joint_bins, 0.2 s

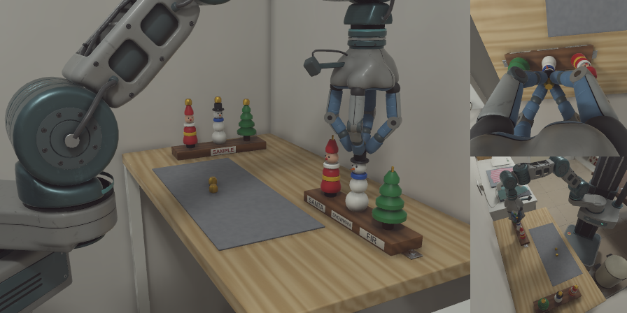R joints 72 -38 38 62 1 80 -35, 504 -431 148, 0 0 -100, 100 -1 0, 14, tips 0 -16 157, 17 0 157, 0 17 158, -16 0 157. Torso joints 508. Camera -289 -586 370, 85 43 -30, 44 -90 -2

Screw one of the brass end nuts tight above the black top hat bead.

119 139 124 134 128 126 205 0 128 128 128 128 128 128 128 128 128 128 128 128 128
